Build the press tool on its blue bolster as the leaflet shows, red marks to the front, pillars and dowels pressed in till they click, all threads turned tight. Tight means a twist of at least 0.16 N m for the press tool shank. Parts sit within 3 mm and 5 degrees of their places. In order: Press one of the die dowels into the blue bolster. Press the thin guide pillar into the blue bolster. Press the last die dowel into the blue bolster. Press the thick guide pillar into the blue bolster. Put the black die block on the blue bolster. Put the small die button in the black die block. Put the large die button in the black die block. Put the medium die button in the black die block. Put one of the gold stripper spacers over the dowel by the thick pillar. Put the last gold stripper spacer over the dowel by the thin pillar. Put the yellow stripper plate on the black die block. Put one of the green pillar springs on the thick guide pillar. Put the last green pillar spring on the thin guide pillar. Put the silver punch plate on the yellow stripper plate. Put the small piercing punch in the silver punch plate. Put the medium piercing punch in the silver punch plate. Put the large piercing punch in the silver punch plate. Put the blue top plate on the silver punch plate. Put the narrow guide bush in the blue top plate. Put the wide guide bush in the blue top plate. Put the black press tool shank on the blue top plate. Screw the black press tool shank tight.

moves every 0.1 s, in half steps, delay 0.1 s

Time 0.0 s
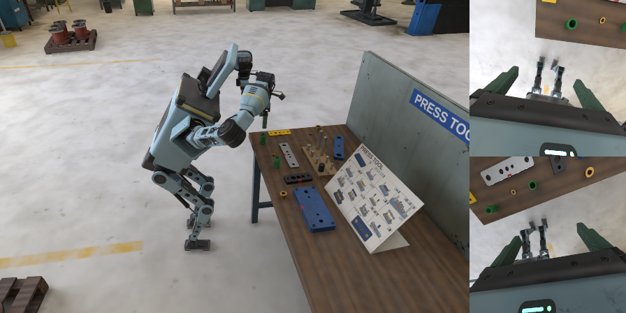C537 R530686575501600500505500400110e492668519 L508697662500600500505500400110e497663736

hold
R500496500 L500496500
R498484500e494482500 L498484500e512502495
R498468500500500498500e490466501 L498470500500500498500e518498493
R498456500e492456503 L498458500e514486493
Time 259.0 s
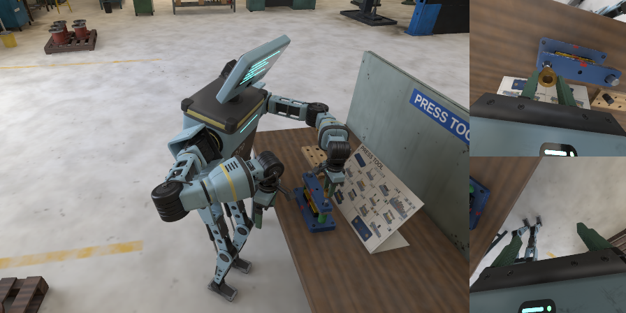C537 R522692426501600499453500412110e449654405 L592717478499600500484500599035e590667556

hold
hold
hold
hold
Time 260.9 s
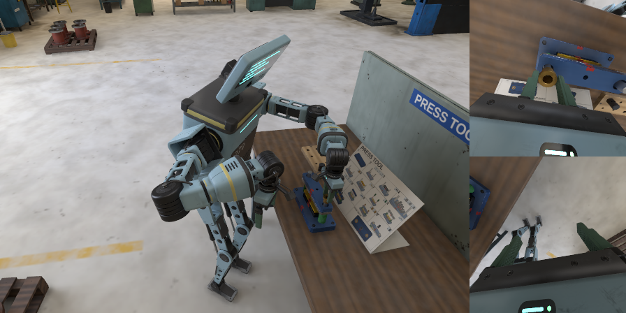C537 R522692426501600499453500412110e449654405 L593724478500600500484500599035e590670556

L500510500
L500510500
L500510500
L500510500
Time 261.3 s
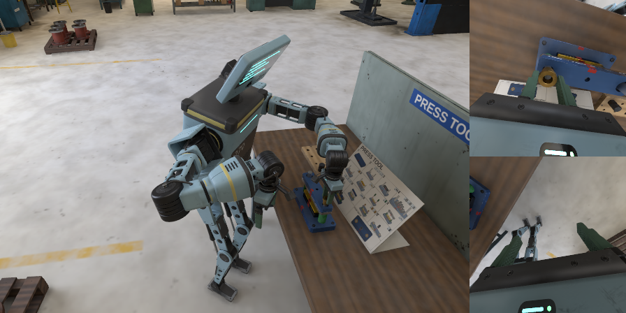C537 R522692426501600499453500412110e449654405 L593727478500600499484500599035e590671556

L500510500
L500512500
L500512500
L500512500
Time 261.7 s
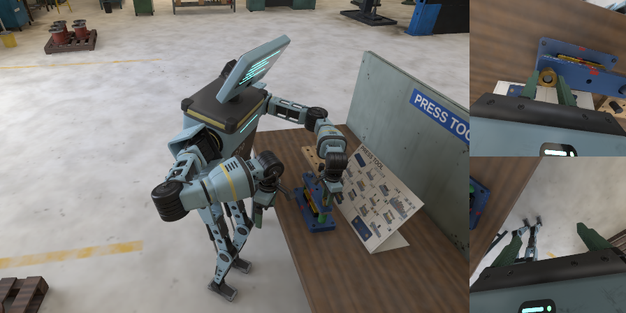C537 R522692426501600499453500412110e449654405 L593729478500600500484500599035e590672556

L500510500
L500508500
L500510500
L500510500
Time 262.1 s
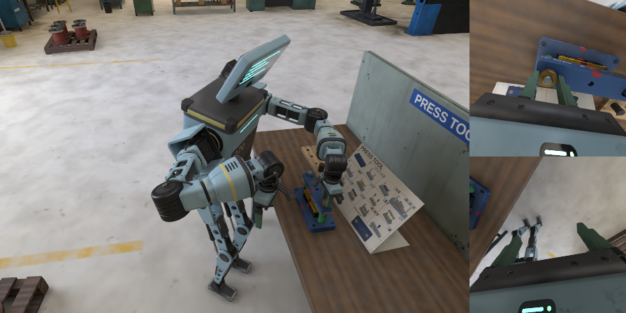C537 R522692426501600499453500412110e449654405 L593731478500600500484500599035e590674556

L500512500
L500510500
L500510500
L500508500
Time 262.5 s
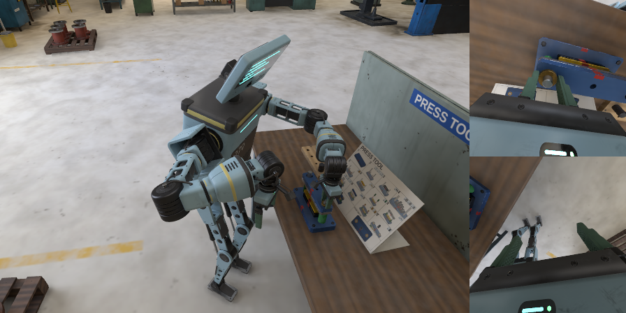C537 R522692426501600499453500412110e449654405 L593733478500600499484501599035e590675556

L500512500
hold
hold
L500506500
L500502500500500500510
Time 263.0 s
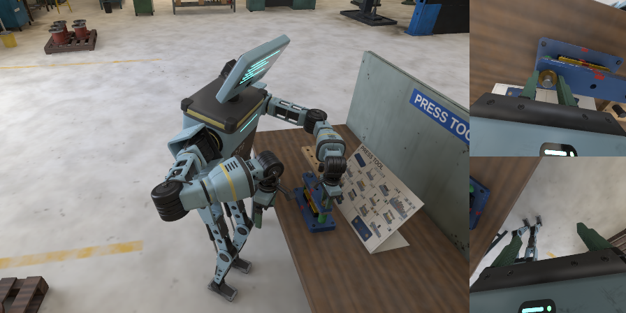C537 R521692426501600499453500412110e449654405 L593733478500600499484501599035e590675556

hold
L500500500
hold
L500498500
L500486500
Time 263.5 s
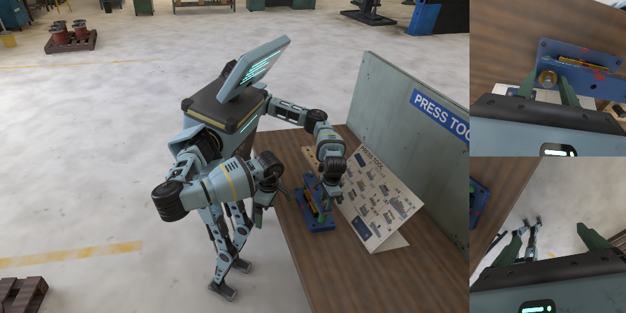C537 R522692426501600499453500412110e449654405 L593733478500600499484501599045e590675556

L501470502500500500512
L505450518500498500500
L510444539500494500500e525466541
L516462569500490500500e536474570
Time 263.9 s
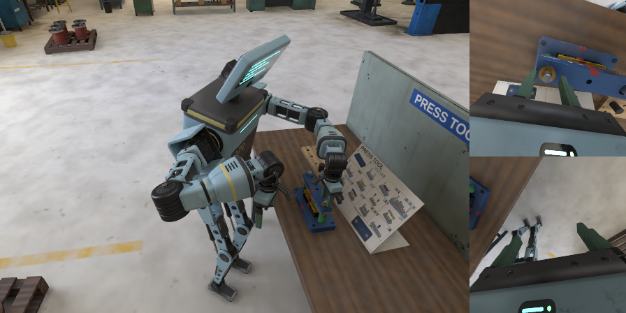C537 R522692426501600499453500412110e449654405 L593728480500600499483501599045e591673558

L521492595500486500500e539494592
L524506607501484502500e536504606
L524514610501484502500e529508606
L521516609501484502500e523510608
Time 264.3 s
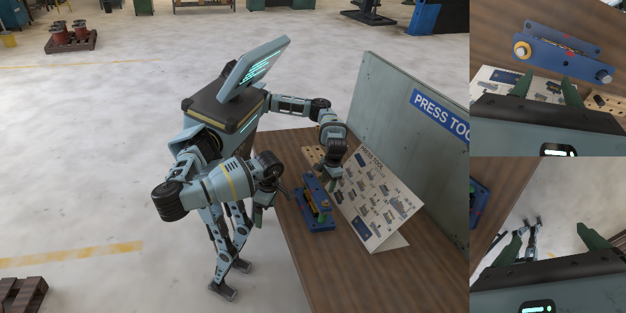C537 R522692426501600499453500412110e449654405 L598723498501600499474501597057e599669576

L523512608500486500500e513506607
L523514608501486502500e504506606
L524512607501484502500e497504606
L523514608501484502500e492506605
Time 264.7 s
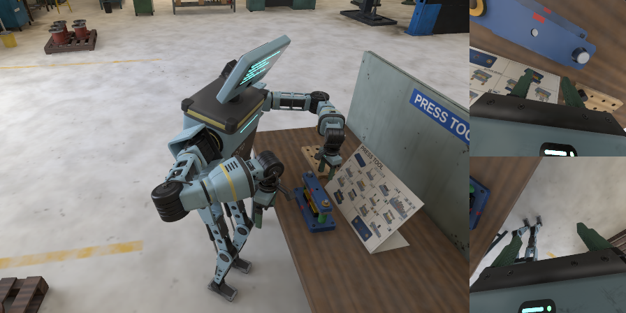C537 R522692426501600499453500412110e448654405 L603726521501600499463501593057e602671599

L523514608500484500500e484504605
L523514608500484500500
L524512607501484502500
L524514607501484502500
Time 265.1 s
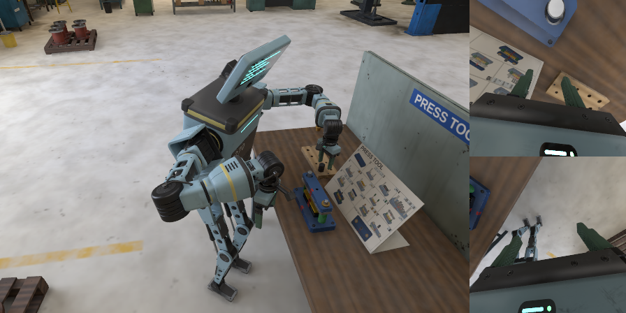C537 R522692426501600499453500412110e449654405 L608729544501600499452501588057e598672622

L524514607502484499500
L523514608502486499500
L523512608500486500500
L523512608500484500500
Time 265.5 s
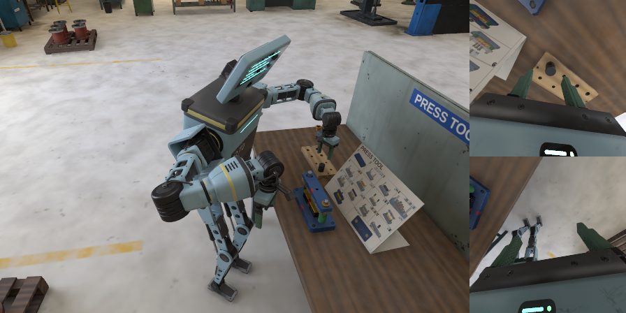C537 R522692426501600499453500412110e449654405 L613732567501600499443501582057e590673642

L524512607501484502500
L524512607501484502500
L523514608500484500500
L523514608502484499500
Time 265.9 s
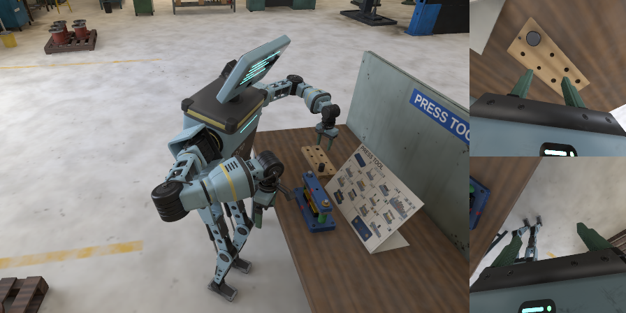C537 R522692426501600499453500412110e449654405 L618734590500600499433501575057e578672657

L524512610502484499500
L524512607500484500500
L524512607500484500500
L523512605500486500500
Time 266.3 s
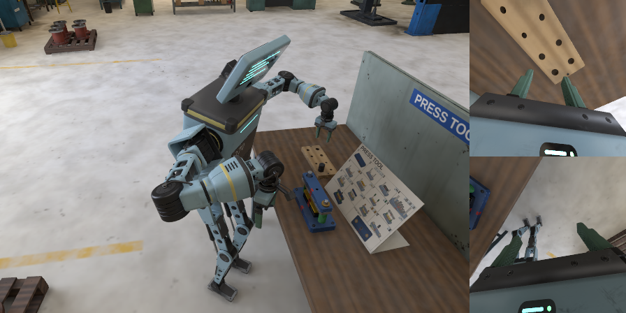C537 R522692426501600499453500412110e449654405 L623737614500600499425501566057e567671666

L523512608500486500500
L523514608500484500500
L523514608502484499500
L524512607502484499500
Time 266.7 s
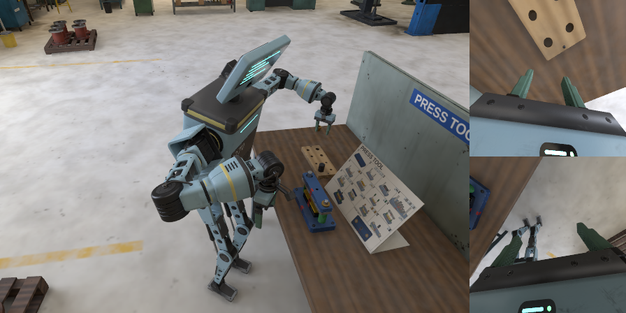C537 R522692426501600499453500412110e449654405 L628740637500600499418501557057e560669671

L524512607500484500500
L524512607500484500500
L523514608500484500500
L523514605502484499500
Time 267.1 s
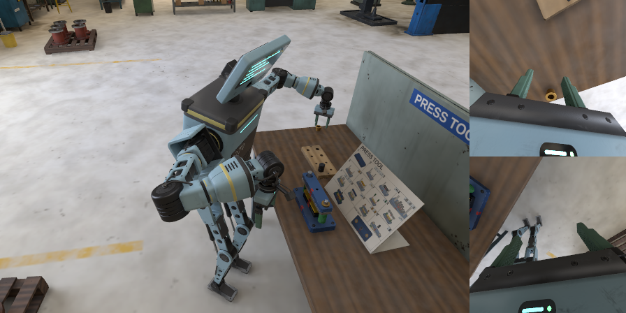C537 R522692426501600499453500412110e449654405 L633743660500600498412501547057e559669671

L522520603502486499500
L520538586502488499500
L514556563500490500500
L508554533
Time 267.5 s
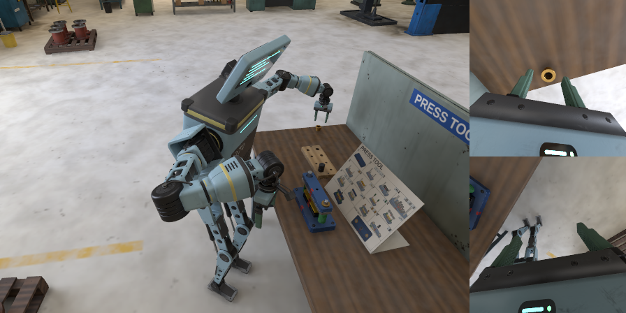C537 R521692426501600499453500412110e449654405 L638748681501600498407501537057e564672668

L503540512e520510484
L501520502
L502506499502500499500
hold
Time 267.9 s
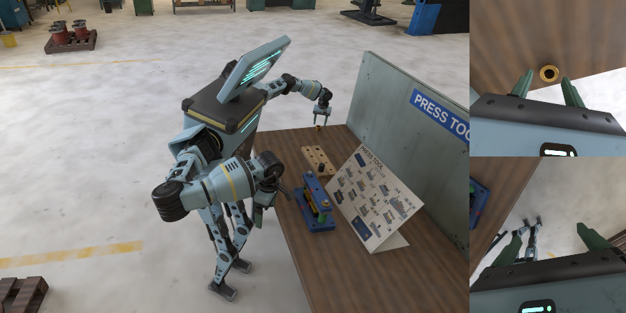C537 R522692426501600499453500412110e449654405 L639757685501600498406501535057e569675664

L498500501
hold
hold
hold
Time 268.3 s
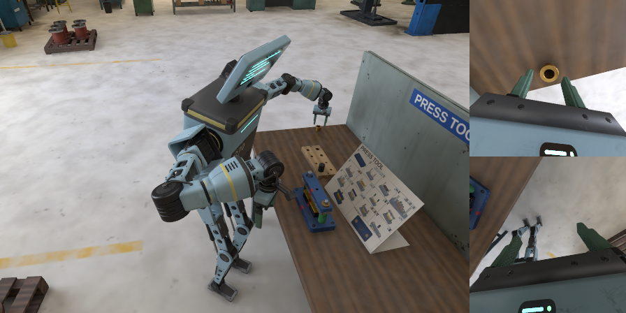C537 R522692426501600499453500412110e449654405 L639757685501600499406501535057e569675664

hold
L498512501
L496522501
L496526501
L497522499
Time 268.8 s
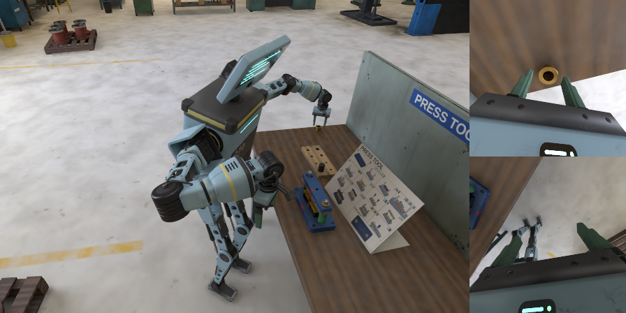C537 R522692426501600499453500412110e449654405 L638760685501600499406501535057e570676664

L500514500500498500500
hold
hold
L500500500500500500471
hold
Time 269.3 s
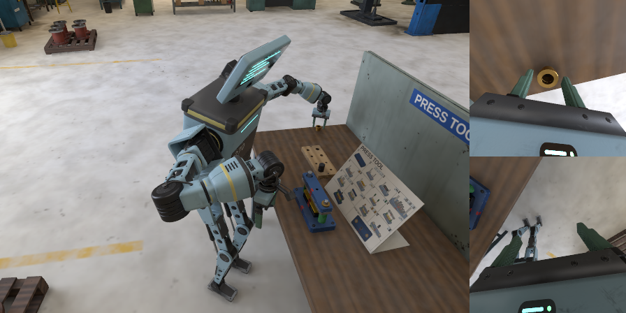C537 R522692426501600499453500412110e449654405 L638762686501600499406501535057e571677663

hold
hold
L500498500500500500490
L500486500500500500490
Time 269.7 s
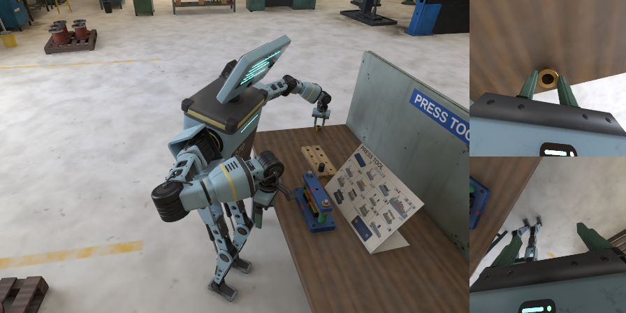C537 R522692426501600499453500412110e449654405 L638762686501600499406501535039e571677663

L499468496500502500490
L491446477500504500500
L483432451500508500500
L475438425500514500500
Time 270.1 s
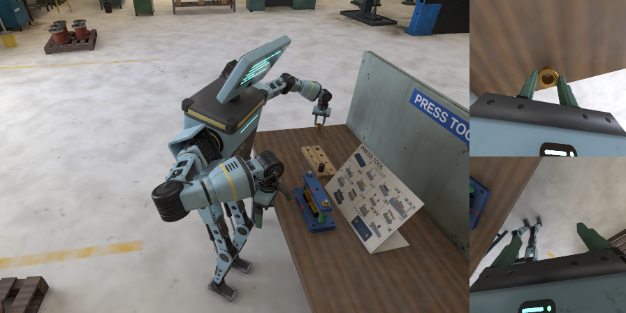C537 R522692426501600499453500412110e449654405 L638756684500600499407501536039e567674666

L469458405500518500500
L467470394500520500500
L466472393498520501500
L466472393498520501500
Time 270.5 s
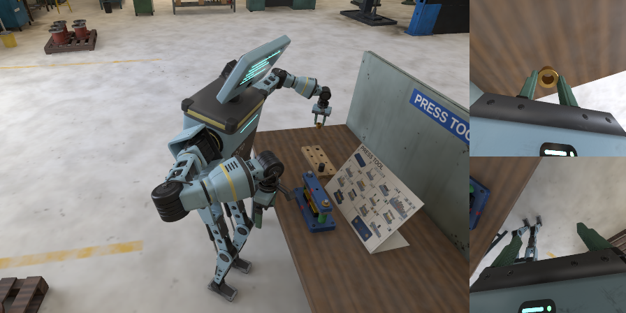C537 R522692426501600499453500412110e449654405 L631746665501600500412501547039e557669672

L464474394498520501500
L464474394498522501500
L467472394498520501500
L467472394499520503500
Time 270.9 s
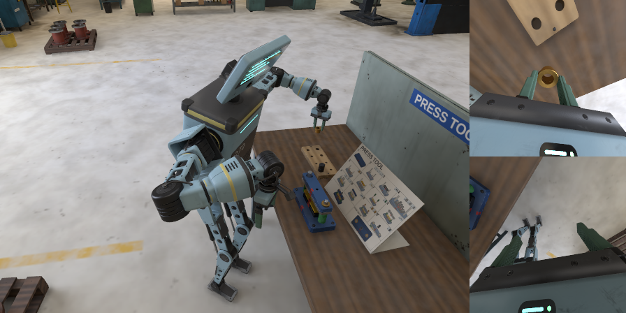C537 R522692426501600499453500412110e449654405 L624740643501600500420501560039e554668674

L466472393499520503500
L466474393500520500500
L467474394500520500500
L465472396498520501500
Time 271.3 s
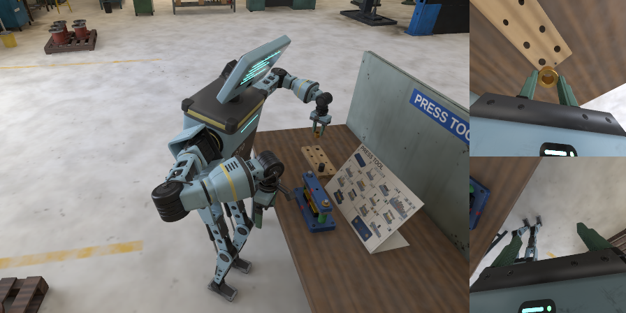C537 R522692426501600499453500412110e449654405 L617734620500600500430500571039e559669671

L467472394498520501500
L467472394500520500500e557502459
L467472394500520500500
L467470394500520500500
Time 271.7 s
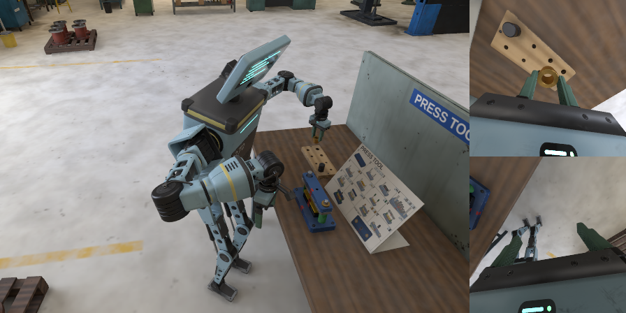C537 R522692426501600499453500412110e449654405 L609728597500600500441500581039e570670664

L465474396498520501500
L467472394498520501500
L465472396500520500500e565490417
L465472396500520500500
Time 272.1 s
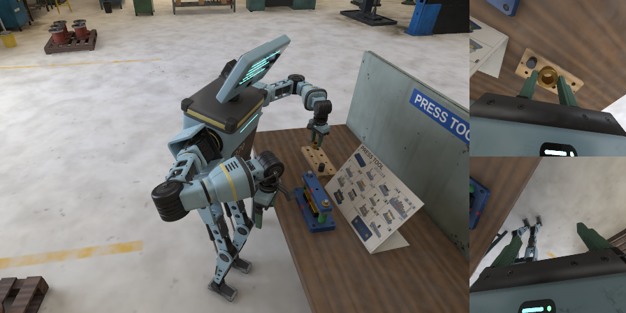C537 R522692426501600499453500412110e449654405 L602722575500600500454500589039e584670650

L465470396498520501500
L467470394498520501500
L467472394500520500500
L467474394500520500500e533482388
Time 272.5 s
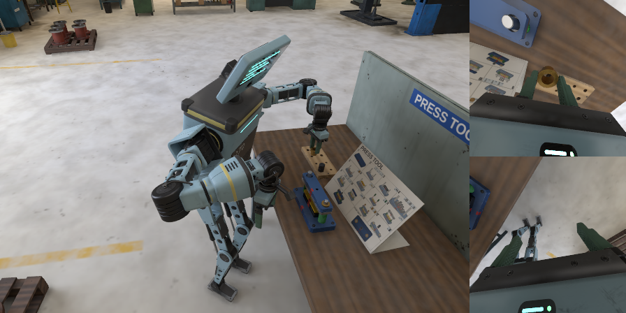C537 R522692426501600499453500412110e449654405 L594716552500600500467500595039e596668630

L466480397498518501500e523482392
L471504415497516499500e513496413
L479532437499512498500
L489540466500506500500
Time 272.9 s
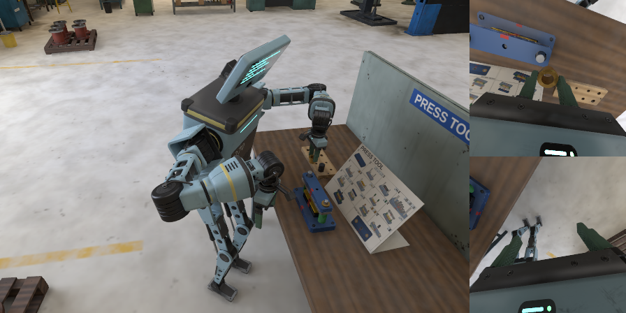C537 R522692426501600499453500412110e449654405 L587713531500600500481500598039e601666607

L497536488
L500520500
hold
L500500500
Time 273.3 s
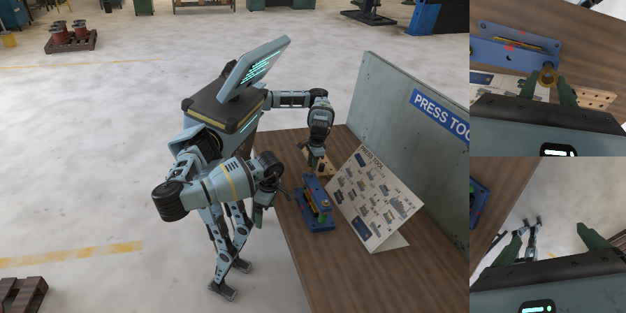C537 R522692426501600499453500412110e449654405 L586720527500600500483500599039e602669602

hold
L500500500
hold
hold
hold
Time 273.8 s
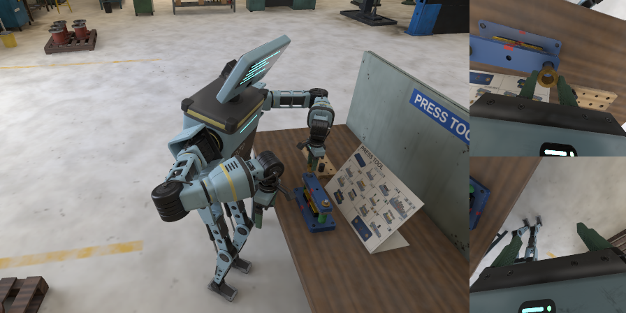C537 R522692426501600499453500412110e449654405 L586720527500600500483500599039e602669603

hold
L500500500
L499504503499502498500
L499508503
L498510501
L500510500
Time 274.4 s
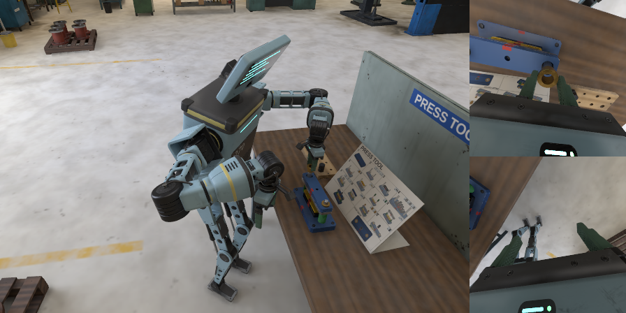C537 R522692426501600499453500412110e449654405 L586721527500600499484501599039e602670603

L500510500
L500510500
L500512500
L500512500
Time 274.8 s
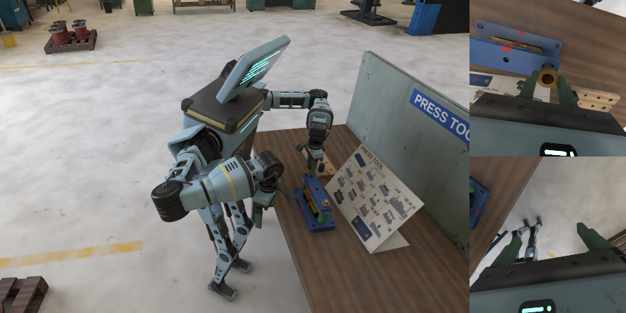C537 R521692426501600499453500412110e449654405 L586724527500600499484501599039e602671603

L500512500
L501512502
L501510502
L501510502
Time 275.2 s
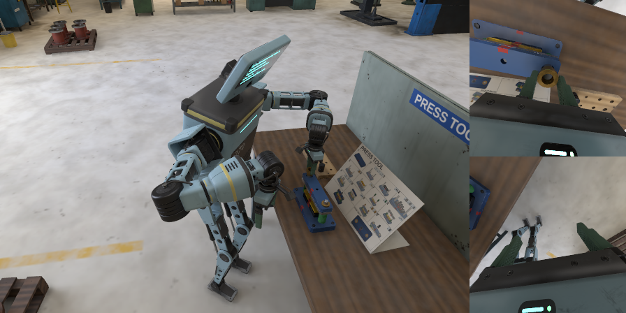C537 R522692426501600499453500412110e449654405 L586726527500600499484501599039e601673603

L501512502
L500512500
L500512500
L500510500
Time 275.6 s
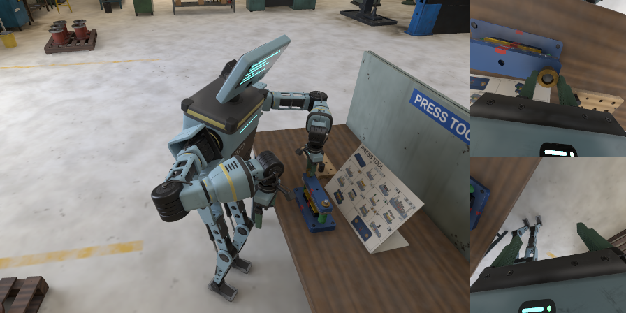C537 R522692426501600499453500412110e449654405 L586729527500600499484501599039e601674603

L501510502
L501510502
L501512502
L501512502
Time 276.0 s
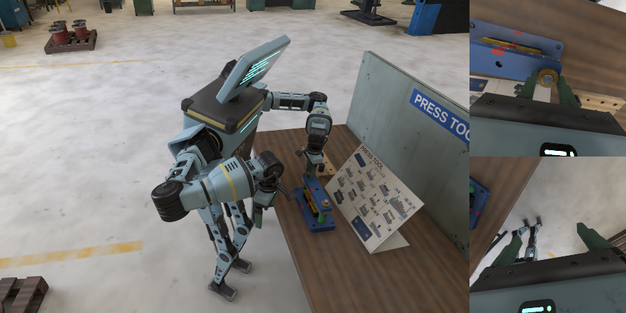C537 R521692426501600499453500412110e449654405 L586731527500600499484501599039e601675603

L500512500
L500512500
L501512502
L501510502
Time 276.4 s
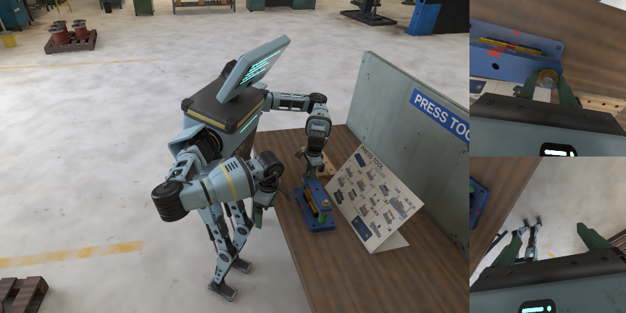C537 R522692426501600499453500412110e449654405 L586733527500600499484501599039e601677603

L501512502
hold
hold
L501506502
L501502502500500500510
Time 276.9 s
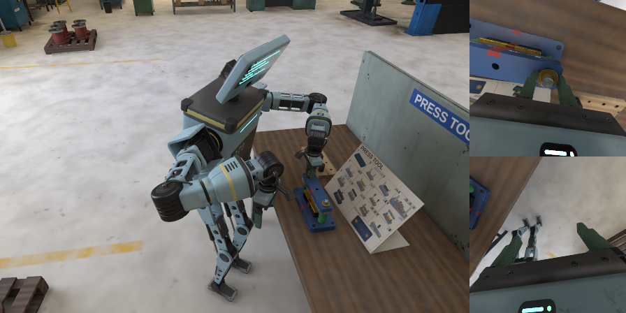C537 R521692426501600499453500412110e449654405 L586733527500600499484501599039e601677603

L501500502
hold
hold
L499498498
L499486498
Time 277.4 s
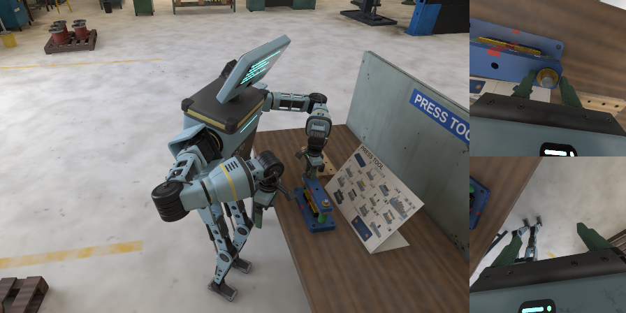C537 R522692426501600499453500412110e449654405 L586733527500600499484501599049e601677603

L500472500
L508456512e502470513
L518450526500502500500
L534470550
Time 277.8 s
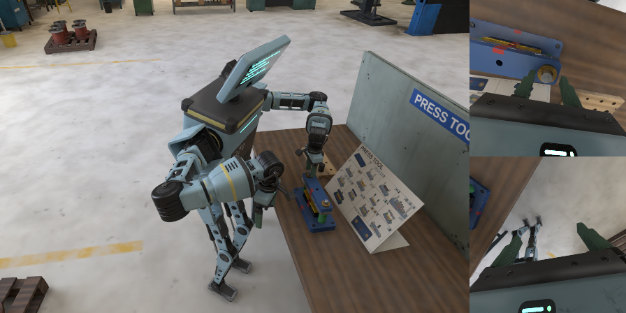C537 R522692426501600499453500412110e449654405 L586728528500600499484501599049e601673604

L548500571
L555520584
L556526585
L557528584
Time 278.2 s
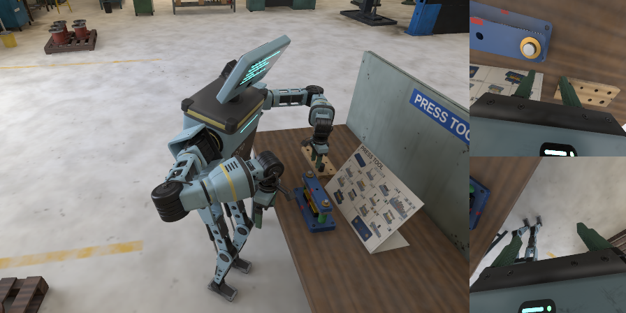C537 R522692426501600499453500412110e449654405 L596726541500600499485501599049e599672619

L557530584
L556532583e468500570
L554536579
L544550564
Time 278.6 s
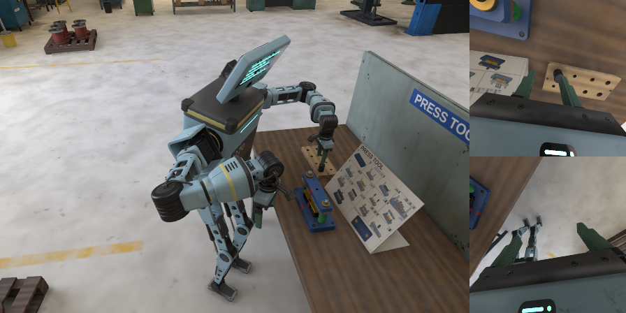C537 R522692426501600499453500412110e449654405 L608732559500600499485501599049e593674636

L529566546
L515556521
L506538505
L502518499
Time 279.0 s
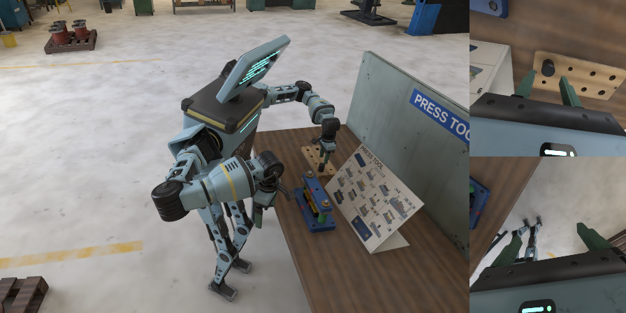C537 R522692426501600499453500412110e449654405 L615744570500600499485501599049e589677642

L500506500
hold
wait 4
L498510501500498500500
L498520501
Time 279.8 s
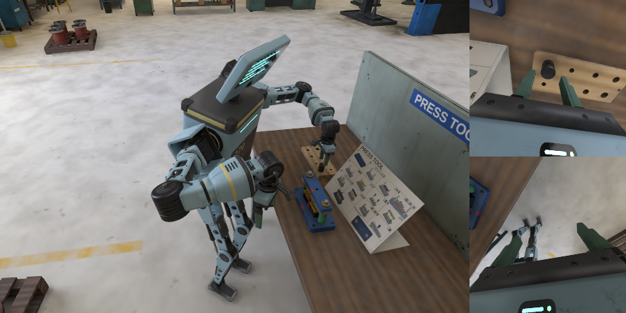C537 R522692426501600499453500412110e449654405 L615746570501600499485501599049e589678642

L497534499
L499540498
L498538501501500502500
L500526500500500500471
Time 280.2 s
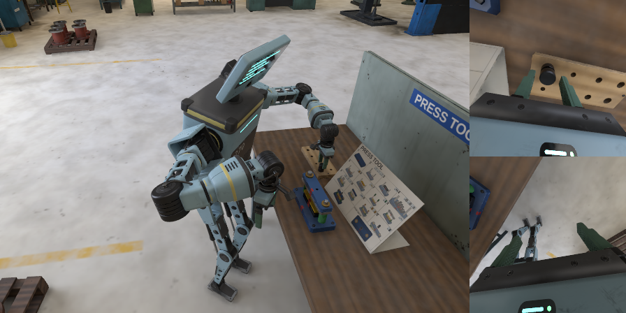C537 R522692426501600499453500412110e449654405 L615753570500600499484501599049e589680641

L500514500
hold
hold
L500498500500500500490
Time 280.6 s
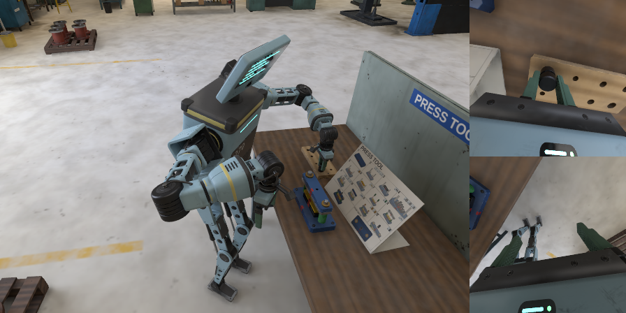C537 R522692426501600499453500412110e449654405 L615756570500600500484501599031e589681640

L500486500500500500490
L500470500
L500442500
L497422492e502468503
L483422454e519472475
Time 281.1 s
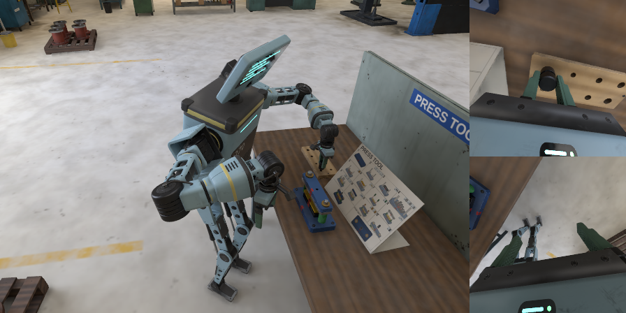C537 R522692426501600499453500412110e449654405 L615750570500600499484501599031e589679642

L469436415e536484439
L462448398501500502500e540492420
L466452400e536490418
L466456404e530488416
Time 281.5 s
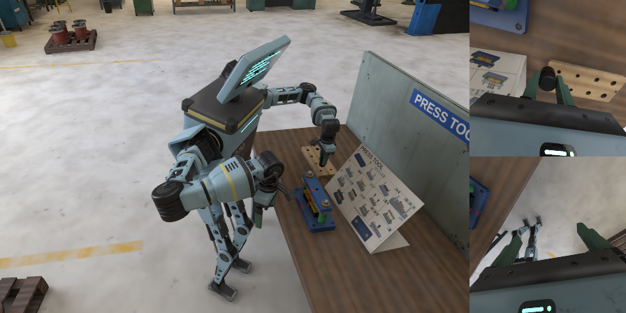C537 R522692426501600499453500412110e449654405 L609736555500600500484500599031e595675631

L463462407e525488413
L466456404e521484410
L465458406e515482408
L465460406e511482406
